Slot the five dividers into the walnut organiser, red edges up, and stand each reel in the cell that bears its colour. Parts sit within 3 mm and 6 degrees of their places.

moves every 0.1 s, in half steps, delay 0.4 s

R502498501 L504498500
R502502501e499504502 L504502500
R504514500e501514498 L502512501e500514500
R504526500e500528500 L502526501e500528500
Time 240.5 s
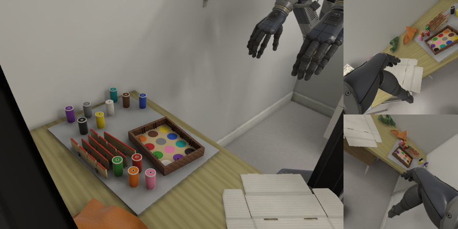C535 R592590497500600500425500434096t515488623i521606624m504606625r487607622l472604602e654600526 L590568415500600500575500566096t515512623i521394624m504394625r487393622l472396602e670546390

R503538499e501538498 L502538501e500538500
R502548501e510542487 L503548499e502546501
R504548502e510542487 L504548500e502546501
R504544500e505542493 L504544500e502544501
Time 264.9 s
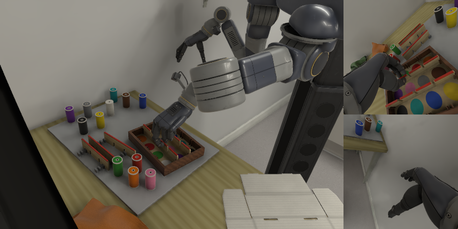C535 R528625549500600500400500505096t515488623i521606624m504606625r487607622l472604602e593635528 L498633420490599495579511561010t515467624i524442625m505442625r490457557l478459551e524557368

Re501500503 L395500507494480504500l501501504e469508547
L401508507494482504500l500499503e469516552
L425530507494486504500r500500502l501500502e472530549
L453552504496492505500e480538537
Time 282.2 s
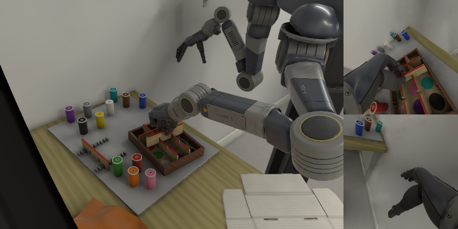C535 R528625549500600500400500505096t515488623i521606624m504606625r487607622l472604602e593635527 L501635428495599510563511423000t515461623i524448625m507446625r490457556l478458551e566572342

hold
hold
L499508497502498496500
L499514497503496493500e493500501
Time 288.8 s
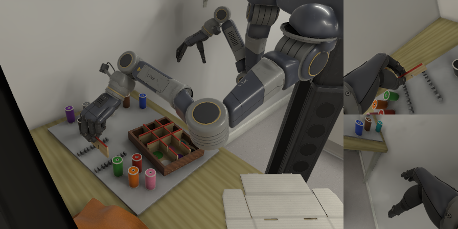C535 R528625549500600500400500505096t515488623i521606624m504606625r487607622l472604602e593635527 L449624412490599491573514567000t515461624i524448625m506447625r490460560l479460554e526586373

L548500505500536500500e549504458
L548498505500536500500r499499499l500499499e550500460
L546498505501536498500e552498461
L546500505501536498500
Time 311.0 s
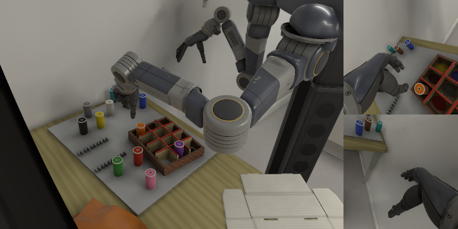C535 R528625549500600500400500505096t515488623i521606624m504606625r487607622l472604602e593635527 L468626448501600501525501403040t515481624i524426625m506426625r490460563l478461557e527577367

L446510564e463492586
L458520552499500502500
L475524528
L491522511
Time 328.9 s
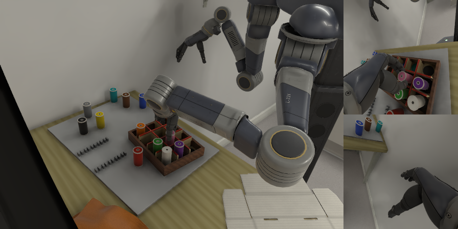C535 R528625549500600500400500505096t515488623i521606624m504606625r487607622l472604602e593635528 L504634423500600500487500401022t515473624i524435626m507436626r490458556l478458551e556585349

hold
L502500501t501489497i499506498m499506498
L502502501t499500500i500501500m500501500
Lt500502500i500498500m500498500
Lt500502500i500497500m501497500
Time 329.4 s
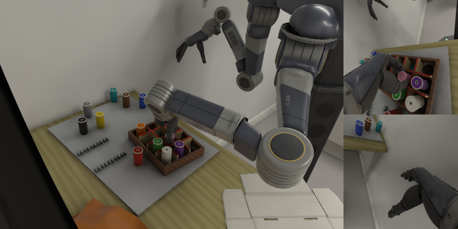C535 R528625549500600500400500505096t515488623i521606624m504606625r487607622l472604602e593635528 L504635423500600500487500401024t515474624i524435626m506435626r490458556l478458551e556586349

L502498501t500503500i500496500m500496500
L502490501t500507500i500492500m500491500r500501502l500501501
L500472500t500506500r500503503l500502505
L494458504500496500500t500503500r500501506l500501504
L463458519500490500500m500499500r500501504l501502504e464478508
L431466533500486500500r500500503l501501504e436474522
L412482543500484500500r500500502l501501504e423480537
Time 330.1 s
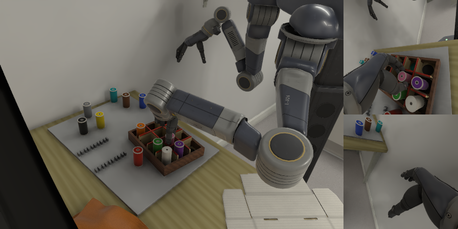C535 R528625549500600500400500505096t515488623i521606624m504606625r487607622l472604602e593635528 L504634423500600500487500401035t515479624i524429626m507428626r490459557l478459551e556585349

L406494547500484500500r500500502e424488546
L406498547499484502500r500500502e428490550
L407498545499484502500r500500502l500500501e431488555
L407500545502484501500e434490561
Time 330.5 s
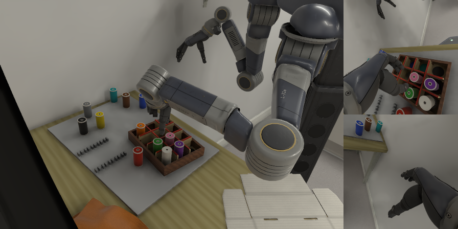C535 R528625549500600500400500505096t515488623i521606624m504606625r487607622l472604602e593635527 L494626428500600500495500400040t515481624i524426626m507426626r490460562l479461557e544580353

L404500546501484503500r500500502e439490565
L404498546499484502500e440488574
L407500545499486502500e443488582
L415508540499486502500e454492581
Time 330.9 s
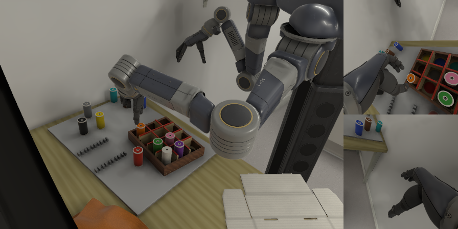C535 R528625549500600500400500505096t515488623i521606624m504606625r487607622l472604602e593635527 L472626438501600500507499400040t515481624i524426626m507426626r491460565l479461559e528578366

L429518533499486502500e466500575
L457524519501488503500e480504546
L482524505e493508521
L496514498499496502500
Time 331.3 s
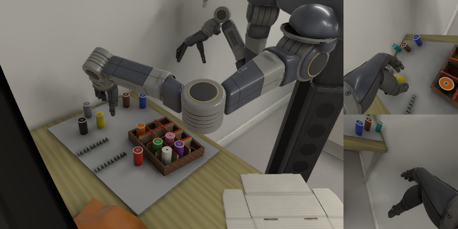C535 R528625549500600500400500505096t515488623i521606624m504606625r487607622l472604602e593635527 L451626448501600500518500402040t515481624i524426626m507426626r491460566l479461559e516575383

L501504498
hold
hold
hold
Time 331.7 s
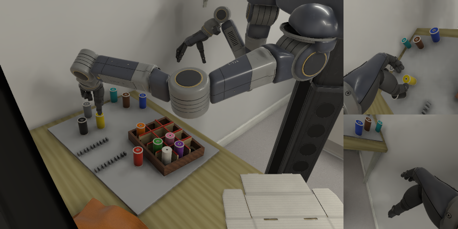C535 R528625549500600500400500505096t515488623i521606624m504606625r487607622l472604602e593635527 L443631452500600500525500403040t515481624i524426626m507426626r491460566l479461559e514576389

hold
hold
L503500497
hold
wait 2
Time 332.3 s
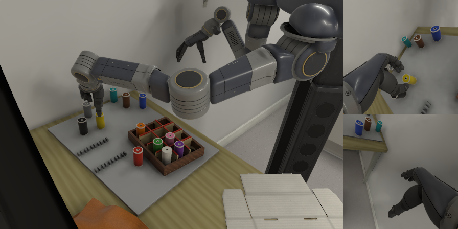C535 R528625549500600500400500505096t515488623i521606624m504606625r487607622l472604602e593635527 L443631452500600500525500403040t515481624i524426626m507426626r491460566l479461559e514576389

L503510499t500495500i500506500m500506500
L503522497
L503526497t500495500i500506500m500506500
L503522499t500496500i500506500m500506500
L503512499t500496500i500506500m500506500
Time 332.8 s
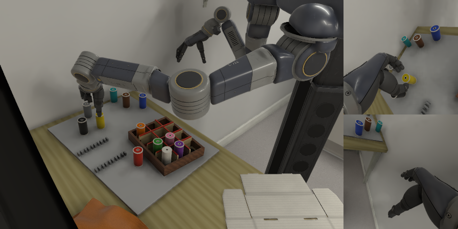C535 R528625549500600500400500505096t515488623i521606624m504606625r487607622l472604602e593635527 L443632451500600500525500403038t515480624i524427626m507427626r491460566l479461559e514577389

L503504499t500496500i500506500m500506500
L503502499t500499500i500502500m500502499
Lt500490497i499505498m499505497r500499499l500500499
L503498499t501481495i498508497m499508496r500500497l500500497
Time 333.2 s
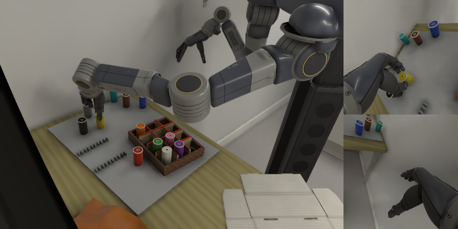C535 R528625549500600500400500505096t515488623i521606624m504606625r487607622l472604602e593635527 L443637451500600500525500403025t515475625i524434626m507434626r491460566l479461559e514579390

L503492499t502476492i498511496m499511495l501500497
L503470499r500500497
L509448499t502477493i498512497m500512496r500500497l501499497
L535432500i498512496e508472462
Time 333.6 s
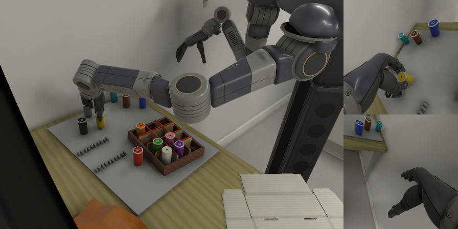C535 R528625549500600500400500505096t515488623i521606624m504606625r487607622l472604602e593635527 L443637451500600500525500403022t515474624i524436625m506436625r491460564l479461558e514579390

L564432497r499500497e522474438
L589456495r499500497l500500498e533484429
L605482495e544498428
L608496497r500499497l500500498e549504432
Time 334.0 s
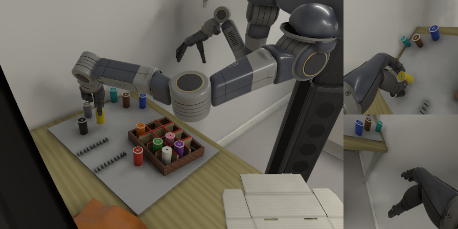C535 R528625549500600500400500505096t515488623i521606624m504606625r487607622l472604602e593635527 L448625451500600499525500403022t515473624i524436626m506436626r491460561l479460554e515575385

L610498497e547504442
L612498498e546500448
L609500499r500499499l500499499e547498453
L604502497e543500462
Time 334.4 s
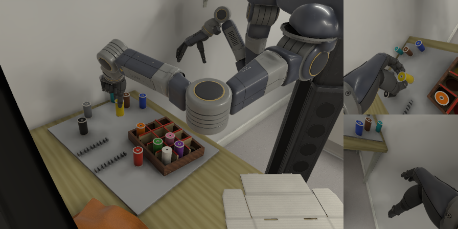C535 R528625549500600500400500505096t515488623i521606624m504606625r487607622l472604602e593635527 L470622450499600500526500403022t515473624i524437625m506436626r490460558l479460552e525574369

L590502498e538500466
L564506499r500499499l500499499e527502479
L535512500e516506489
L515508500
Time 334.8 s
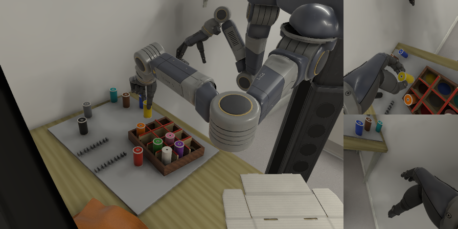C535 R528625549500600500400500505096t515488623i521606624m504606625r487607622l472604602e593635527 L493622449499600500526500403022t515473624i524437625m506436626r490459557l478459551e535573358

hold
hold
L503522503
L503542503499500502500
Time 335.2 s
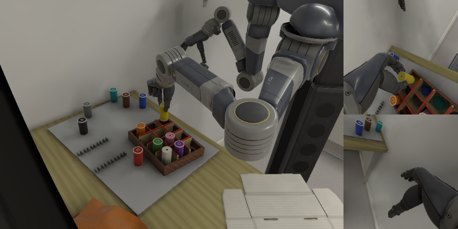C535 R528625549500600500400500505096t515488623i521606624m504606625r487607622l472604602e593635527 L500624449500600500526500403022t515473624i524437625m506436626r490458556l478458550e540574355

L503546503
L502540501e504518502
L503528499e502508501
L503514499
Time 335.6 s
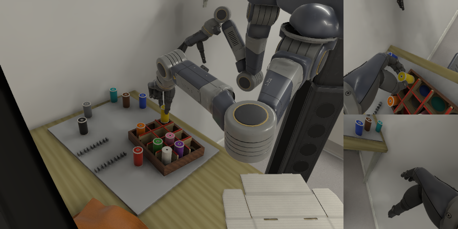C535 R528625549500600500400500505096t515488623i521606624m504606625r487607622l472604602e593635527 L500630449499600499525499403022t515473624i524437625m506436626r490458556l478458550e540577355

L502504501
hold
hold
hold
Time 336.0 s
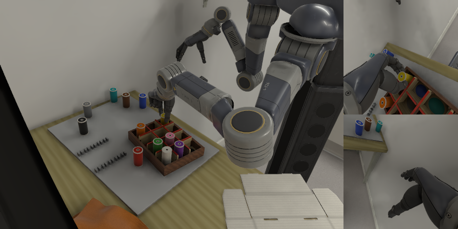C535 R528625549500600500400500505096t515488623i521606624m504606625r487607622l472604602e593635528 L500635449499600499525500403022t515473624i524437625m506436626r490458556l478458550e540579355

L500500500
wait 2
L502502501t501483495i499508497m500508496r500499500
L502504501t500494499i500503499m500503499
Lt500501500i500499500m500499500r500501500
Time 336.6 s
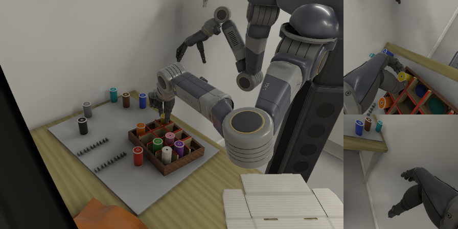C535 R528625549500600500400500505096t515488623i521606624m504606625r487607622l472604602e593635528 L500635449499600499525500403022t515473624i524437625m506436626r490458556l478458550e540580356

L500502500t500502500i500498500m500498500r500501500
L500500500t500503500i499496500m500496500
L502492501t500503500i500496500m500496500
L502474501t500507500i500491500m500491500r500501502l501502502
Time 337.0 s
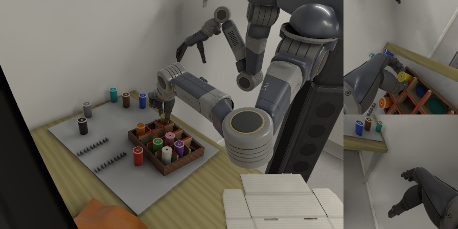C535 R528625549500600500400500505096t515488623i521606624m504606625r487607622l472604602e593635528 L500635450499600499526500403024t515475624i524436625m506436625r490457556l478458550e540580356

L497458507502498501500t500504500i500493500m500493500r500501506l500502505
L475458528502496501500r500501505l500501504
L450466550500494500500l500501506e439478546
L433480565500494500500r499499504e430482561
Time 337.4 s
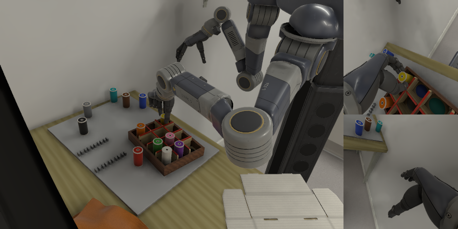C535 R528625549500600500400500505096t515488623i521606624m504606625r487607622l472604602e593635528 L499633450499600499525499403033t515479624i524431625m506430626r491459556l478459551e540579356

L428492571500494500500l501501504e432490571
L428498571500494500500e440498574
L428498571502494501500r500500502e444496580
L428498571502494501500
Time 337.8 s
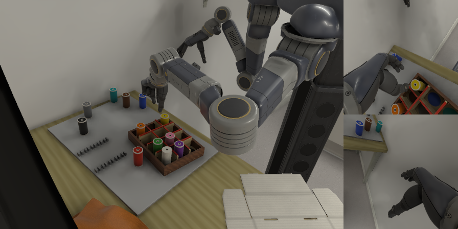C535 R528625549500600500400500505096t515488623i521606624m504606625r487607622l472604602e593635527 L489626459499600500529500404040t515481624i524426625m506425625r490459562l478461557e529575364

L429500569501494503500r500501501
L434508561499494502500r500501501
L446518549500494500500
L468524530
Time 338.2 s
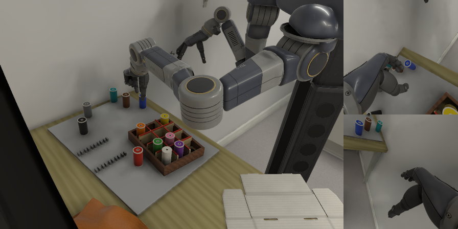C535 R528625549500600500400500505096t515488623i521606624m504606625r487607622l472604602e593635528 L473626475500600500533500406040t515481624i524426625m506425625r490459565l479461559e516574382

L489524510501496503500
L498514499501498503500
hold
hold
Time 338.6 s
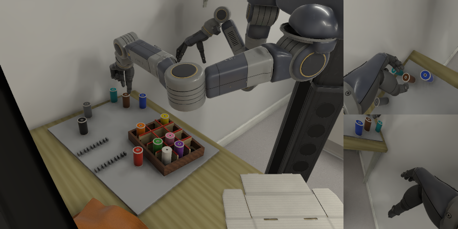C535 R528625549500600500400500505096t515488623i521606624m504606625r487607622l472604602e593635528 L461630487501600500537500407040t515481624i524426625m506425625r490460566l479461559e511576396

hold
L503512499t500495500i500505500m500505500e498498504
L502524496
L502526496t500495500m500505500
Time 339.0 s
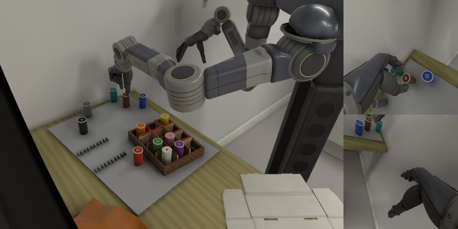C535 R528625549500600500400500505096t515488623i521606624m504606625r487607622l472604602e593635528 L461631486500600500537500407040t515481624i524426625m506425625r490460566l479461559e512577397

L502522496t500496500i500505500m500505500
L503514499t500496500m500505500
L503506499t500496500i500505500m500505500
Lt500499500i500505500m500506500
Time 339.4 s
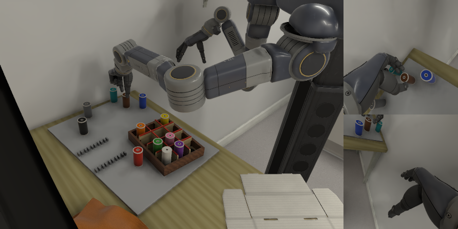C535 R528625549500600500400500505096t515488623i521606624m504606625r487607622l472604602e593635527 L461636486500600500537500407030t515476624i524431625m506431625r490460566l479461559e512578397

Lt500496499i500501500m500502499
L503498499t501487497i499504499m500505498r500500498l500499499
L503492499500498500500t502478493i499508497m499508496r500500497l501500497
L503472497500492500500t502477492i499510496m499511495
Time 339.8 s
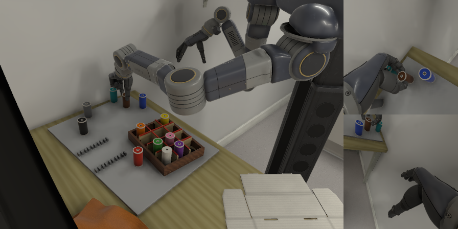C535 R528625549500600500400500505096t515488623i521606624m504606625r487607622l472604602e593635527 L461637486500600500537500407025t515475625i524435626m506435626r490460566l479461559e512579397

L505452493500486500500t502477493i498512496m499512495r500500497l501500497
L517436477500478500500r500500497
L530432456500470500500i498512497l500500498e509446443
L544454434500466500500r500500497l500500498e521450426
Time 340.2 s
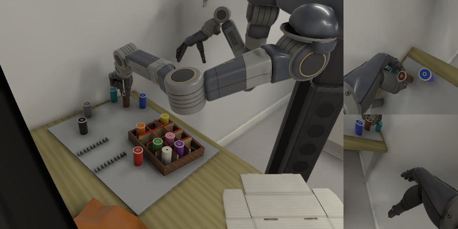C535 R528625549500600500400500505096t515488623i521606624m504606625r487607622l472604602e593635527 L461635486500600500540500408022t515472624i524435625m506435625r490460564l479461557e512578396

L555478419500468500500
L559492414501470498500r500499497l500499498
L560498412501472498500
L560500412500472500500e557494422
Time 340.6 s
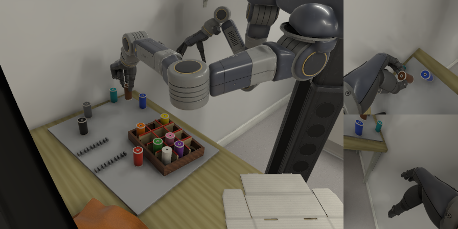C535 R528625549500600500400500505096t515488623i521606624m504606625r487607622l472604602e593635527 L467622477499600500558500418022t515472624i523435625m505435625r490460561l479461555e514568384

L559500414498472499500t501478493r500499498l500499499e559488429
Re498500499 L554500421499474497500e559494438
L547504431499476497500e557504448
L533510453500482500500r499499499l500499499e539504471
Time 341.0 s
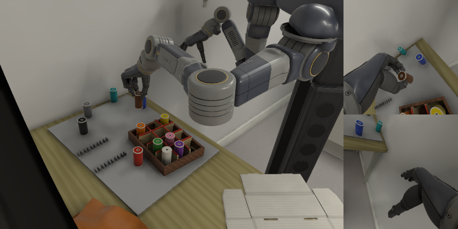C535 R528625549500600500400500505096t515488623i521606624m504606625r487607622l472604602e593635528 L481622455499600501576501435022t515472624i524435625m505436625r490459558l479460553e526566366

L517514475500488500500e520504485
Re500500504 L507508490e506504496
Le502504501
Re500498496 L502498501498500499500
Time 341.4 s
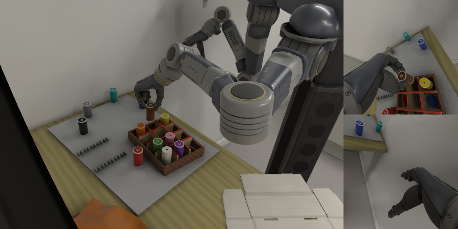C535 R528625549500600500400500505096t515488623i521606624m504606625r487607622l472604602e593635527 L489623443499600501585501448022t515472624i524435625m505435625r490458556l478459552e538566354

hold
hold
hold
hold
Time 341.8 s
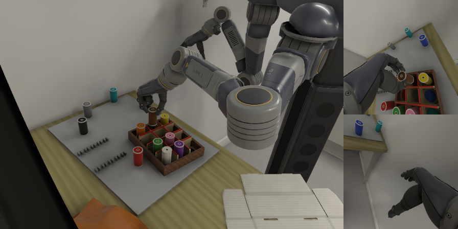C535 R528625549500600500400500505096t515488623i521606624m504606625r487607622l472604602e593635526 L490624442500600500586500450022t515472624i524435625m505435625r489458556l478458551e539566354

L504520502502500501500
L504542500504500500500
L503546499504500500500
L501538498e504520502
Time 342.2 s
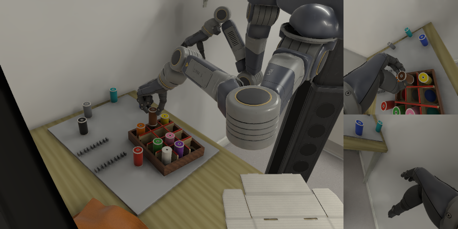C535 R528625549500600500400500505096t515488623i521606624m504606625r487607622l472604602e593635527 L490624442500600500586500450022t515472624i524435625m505435625r489458556l478458551e539566354

L502526501
L504514502
L502506501
hold
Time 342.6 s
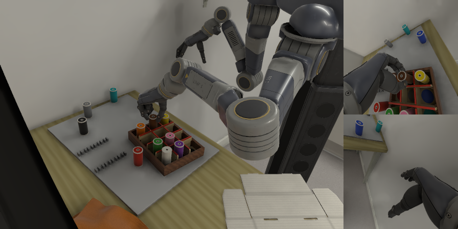C535 R528625549500600500400500505096t515488623i521606624m504606625r487607622l472604602e593635527 L490634442500600502586501450022t515472624i524435625m505435625r489458556l478458551e540573354

hold
hold
Lt500489497i499506498m500506498
L502500501t501500500i500501500m500501500
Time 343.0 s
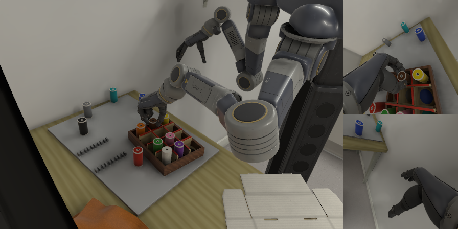C535 R528625549500600500400500505096t515488623i521606624m504606625r487607622l472604602e593635527 L490635442500600502586501450022t515473624i524435625m505435625r489458556l478458551e541574354

Lt500501500i500498500m500499500
Lt500502500i500497500m500497500
L503498499t500503500i500496500m500496500
L502492501t500507500i500493500m500491500r500501502l500501501
L502472501500498500500t500506500m500493500r501503503l500500503
L494458504500494500500t500504500r500501506l500501504
L462458516499484502500m501499500r500501504l501503504
L431466529499474502500r500500503l501502505e437484551
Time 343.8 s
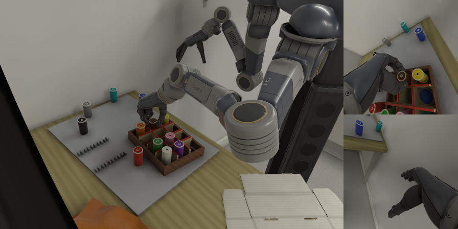C535 R528625549500600500400500505096t515488623i521606624m504606625r487607622l472604602e593635527 L490635442500600502586501450029t515476624i524431625m505432625r489458556l478458551e540574354

L412480538500472500500r500500502
L405492539498474499500r500500502
L405498539500474500500r500500502l501500502e440502574
L406498540499474502500r500500502e444496578
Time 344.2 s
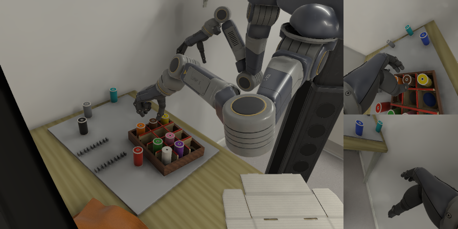C535 R529625549500600500400500505096t515488623i521606624m504606625r487607622l472604602e593635527 L484627444499600502590501457040t515481624i524426625m506426625r490460561l478461556e533570359

L405498539499476502500r500500502e448494584
L405498539499476502500
L403498539499474502500r500500501
L405500538499474502500
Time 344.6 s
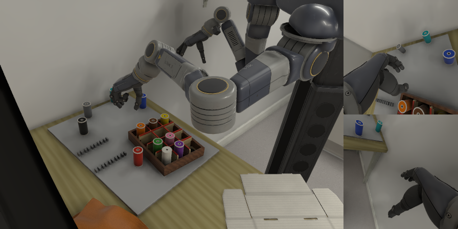C535 R528625549500600500400500505096t515488623i521606624m504606625r487607622l472604602e593635527 L463626453500600501597500477040t515481624i524426625m506426625r490460564l479461559e519569375

L413510534499476502500e475500604
L427518527499476502500e482498601
L454522515499482502500e492508573
L482522505499490502500
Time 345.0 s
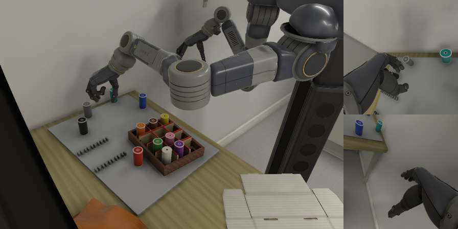C535 R528625549500600500400500505096t515488623i521606624m504606625r487607622l472604602e593635527 L439625463501600501600499498040t515481624i524426625m506426625r490460566l479461560e510570396

L497514497
L501504494499498502500
L502500496
hold
